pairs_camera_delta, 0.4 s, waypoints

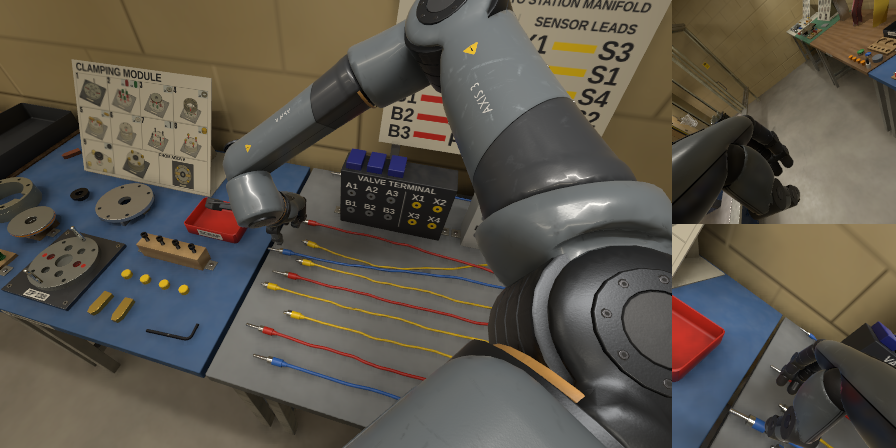R -114 13 716, -4 65 76, 32 -71 63, 38, tips 16 20 124, 26 74 125, 6 75 125, -13 40 66. L -542 232 -67, -1 67 74, 99 11 -9, 22, tips 16 -28 124, 25 -66 124, 6 -66 124, -13 -40 66. Base. Head -35 48. Camera 615, 0 -67 -74

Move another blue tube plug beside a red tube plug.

R: position x=+22 y=-60 z=+3 rotation rx=-2.7 ry=+4.7 rz=-7.8 grip=+53 thumb thumb_x=+1 thumb_y=-28 thumb_z=-1 index index_x=+3 index_y=+29 index_z=-1 middle middle_x=+0 middle_y=+30 middle_z=-1 ring ring_x=+0 ring_y=+0 ring_z=+0 | L: position x=+0 y=+0 z=+0 grip=+1 thumb thumb_x=+0 thumb_y=+0 thumb_z=+0 index index_x=+0 index_y=+0 index_z=+0 middle middle_x=+0 middle_y=+0 middle_z=+0 ring ring_x=+0 ring_y=+0 ring_z=-1 | base forward=+0 left=+0 turn_left=+0.0
